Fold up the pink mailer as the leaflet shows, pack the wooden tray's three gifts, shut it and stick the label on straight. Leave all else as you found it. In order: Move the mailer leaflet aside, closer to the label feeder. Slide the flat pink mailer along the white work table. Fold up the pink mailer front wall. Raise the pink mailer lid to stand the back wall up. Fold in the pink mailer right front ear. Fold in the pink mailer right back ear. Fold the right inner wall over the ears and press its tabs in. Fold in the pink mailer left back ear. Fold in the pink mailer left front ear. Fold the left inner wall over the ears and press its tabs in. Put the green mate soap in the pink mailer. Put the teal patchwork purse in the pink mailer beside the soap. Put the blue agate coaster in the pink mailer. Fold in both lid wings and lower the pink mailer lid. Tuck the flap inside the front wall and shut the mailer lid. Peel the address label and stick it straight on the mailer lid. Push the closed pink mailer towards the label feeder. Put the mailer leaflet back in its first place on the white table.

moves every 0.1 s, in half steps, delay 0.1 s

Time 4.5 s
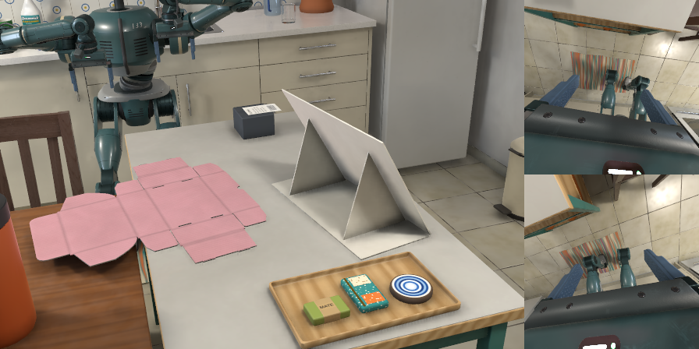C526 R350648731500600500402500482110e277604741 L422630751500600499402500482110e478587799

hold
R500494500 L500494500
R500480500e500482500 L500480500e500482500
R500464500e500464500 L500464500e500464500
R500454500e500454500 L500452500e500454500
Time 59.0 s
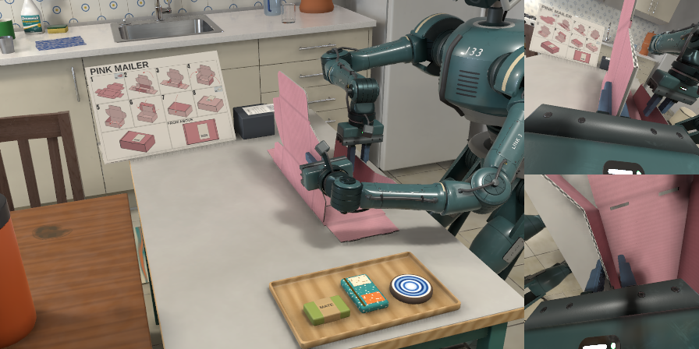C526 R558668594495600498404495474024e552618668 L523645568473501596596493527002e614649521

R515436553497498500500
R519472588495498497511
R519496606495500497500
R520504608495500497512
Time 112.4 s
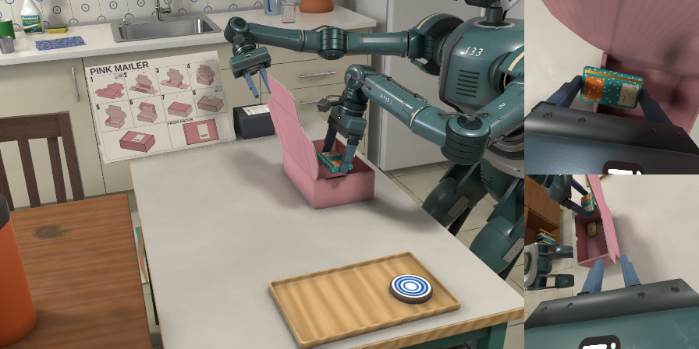C526 R498629637534569436406521473031e551606687 L538654575471595491472501596099e600618520

L465548555e470514548
L487582522e496534517
L499592501e510542499
L501582499
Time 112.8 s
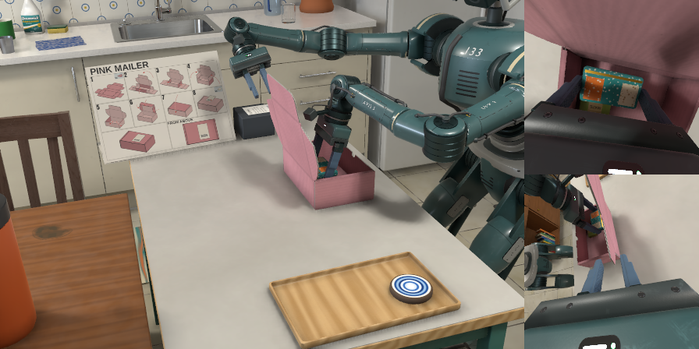C526 R498629637534569436406521473031e551606687 L532666584470595491472500596099e593622530

L500562500
L500546500500500500510
L500524500500500500509
hold
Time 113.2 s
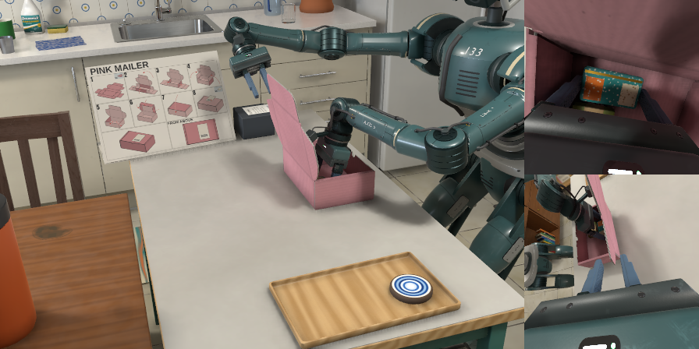C526 R498629637534569436406521473031e551606687 L532678584470595491472500596103e594629531

hold
L501500499
hold
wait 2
L500456500
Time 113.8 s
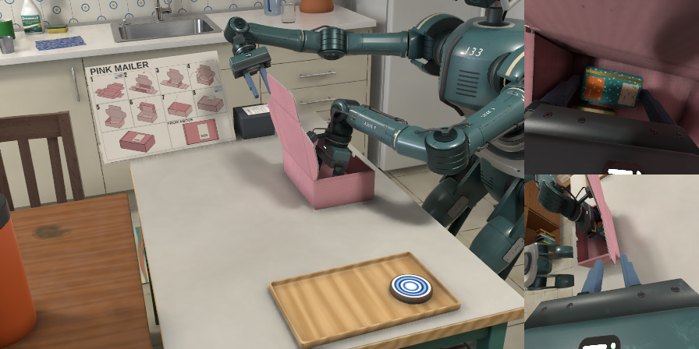C526 R498629637534569436406521473031e551606687 L532678584470595491472500596108e595629531

L499412499
L497392500
L500400497e489448499
L507426481499510499500e503456482
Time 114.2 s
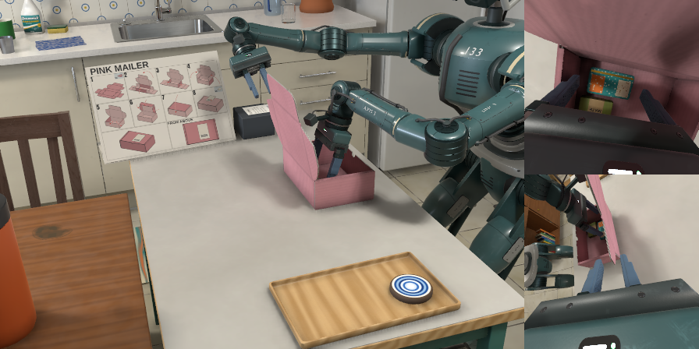C526 R498629637534569436406521473031e551606687 L532664584470595491472500596108e593623530

L515456460497522497500
L519484443496530496500
L522498435496534496497
L523504432496536496500
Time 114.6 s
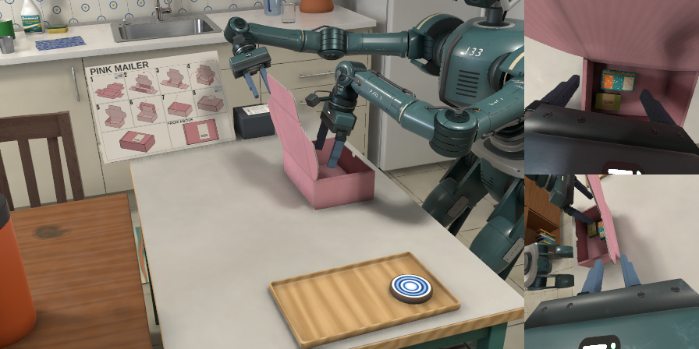C526 R498629637534569436406521473031e551606687 L534652577471595493485502599108e596617524

L523506432496536496496
L521506433495536494500
L520504435493536495500
L520504435495538497500
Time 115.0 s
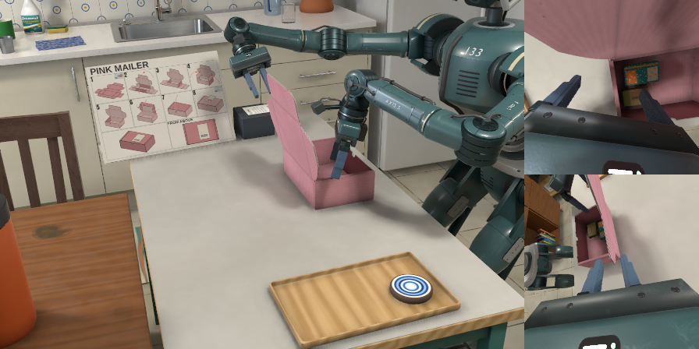C526 R498629637534569436406521473031e551606687 L539653562473596498512505599104e606617513

L521506436496536496500
L521508436496536496500
L520508435495536494497e541490471
L520508435493538495500
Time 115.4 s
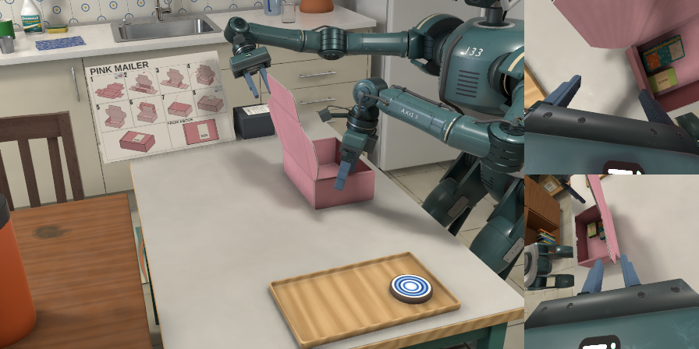C526 R498629637534569436406521473031e551606687 L544655549476597502538508592104e616617505

L518506436495538497500
L519506437496536496500
L519508437496536496500
L518510439493536495500
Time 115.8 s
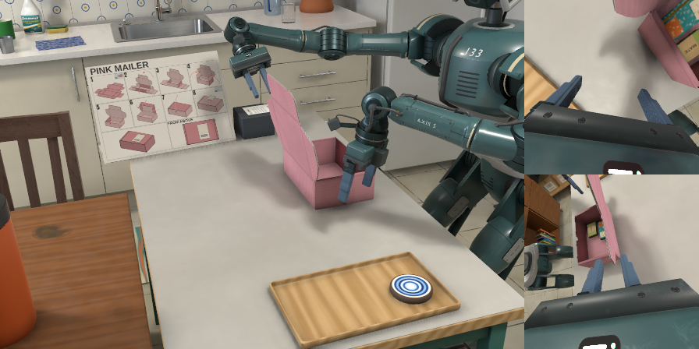C526 R498629637534569436406521473031e551606687 L548656535480598504562509578101e625616500

L518510436493536495497
L518508439496536496500
L518508436496538496500
L518508436495538497500
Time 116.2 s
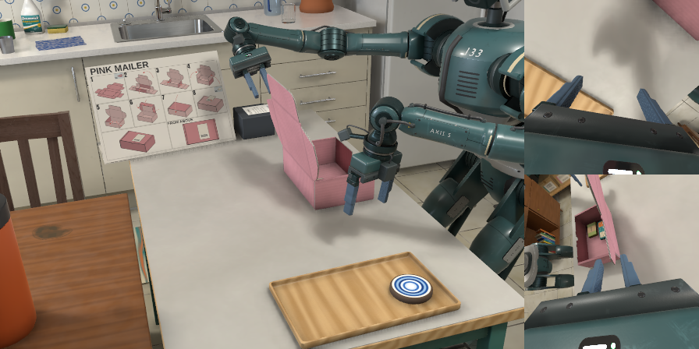C526 R498629637534569436406521473031e551606687 L552658522485599505581509558098e631616497

L518510439495536497500
L519510437493536495500
L519510437493536495500e514494495
L518510436496536496500e514488495
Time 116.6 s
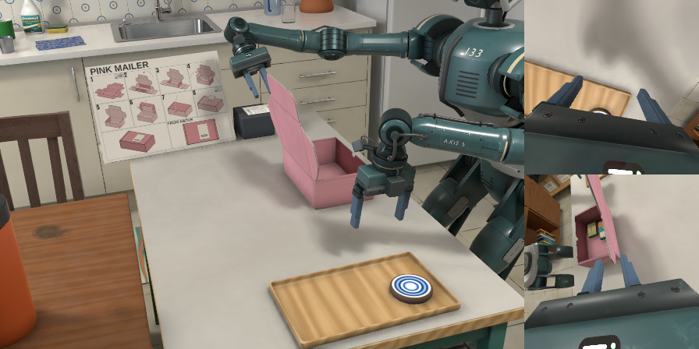C526 R498629637534569436406521473031e551606687 L556660508490599505594508534098e635616496

L517510437496538496500e513494497
L518510439495538497500
L519510437493536495500
L521510436493536495500
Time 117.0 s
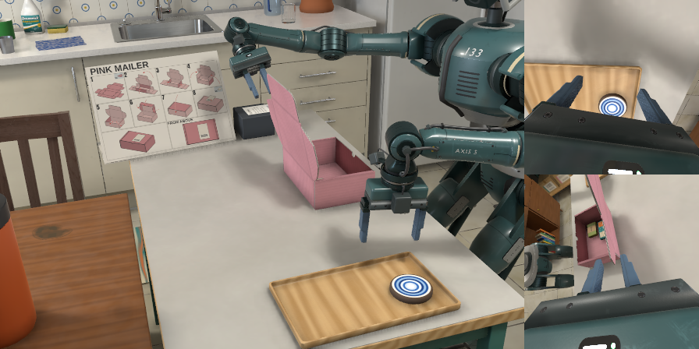C526 R498629637534569436406521473031e551607687 L560662495494600504600505507098e637614495

L521512436496536496500
L518512442496532496500
L514510450495528497500
L512506462496522498500
